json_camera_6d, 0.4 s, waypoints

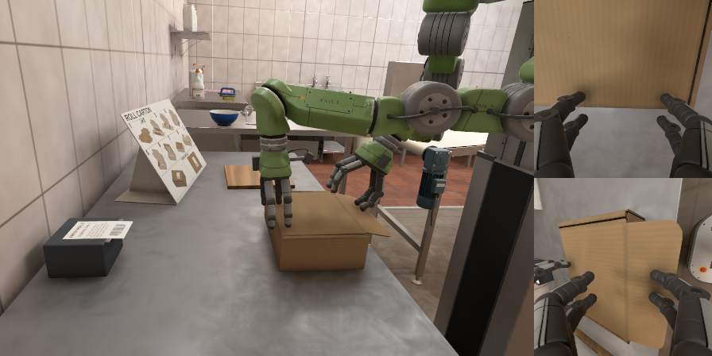R 207 43 868, -55 81 21, 83 48 28, 78, tips 18 -48 147, 18 46 146, -18 46 146, -18 -48 146. L 20 76 797, 3 94 34, 13 33 -93, 105, tips 18 60 147, 18 -61 146, -18 -61 147, -18 60 147. Base. Camera 404, 5 -94 -33
{"right": {"position": [0.207, 0.043, 0.868], "rotation": [-0.131, -0.326, 0.936, 0.828, 0.484, 0.284], "gripper": 0.078, "thumb": [0.018, -0.048, 0.147], "index": [0.018, 0.046, 0.146], "middle": [-0.018, 0.046, 0.146], "ring": [-0.018, -0.048, 0.146]}, "left": {"position": [0.020, 0.076, 0.797], "rotation": [0.991, -0.074, 0.113, 0.131, 0.330, -0.935], "gripper": 0.105, "thumb": [0.018, 0.060, 0.147], "index": [0.018, -0.061, 0.146], "middle": [-0.018, -0.061, 0.147], "ring": [-0.018, 0.060, 0.147]}, "base": [0.000, 0.000, 0.000]}

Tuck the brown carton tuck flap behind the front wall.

{"right": {"position": [0.215, 0.073, 0.881], "rotation": [-0.132, -0.325, 0.937, 0.715, 0.623, 0.317], "gripper": 0.082, "thumb": [0.018, -0.048, 0.147], "index": [0.018, 0.050, 0.147], "middle": [-0.018, 0.051, 0.147], "ring": [-0.018, -0.048, 0.146]}, "left": {"position": [0.021, 0.078, 0.797], "rotation": [0.991, -0.075, 0.113, 0.132, 0.327, -0.936], "gripper": 0.106, "thumb": [0.018, 0.061, 0.147], "index": [0.018, -0.061, 0.146], "middle": [-0.018, -0.061, 0.147], "ring": [-0.018, 0.060, 0.147]}, "base": [0.000, 0.000, 0.000]}
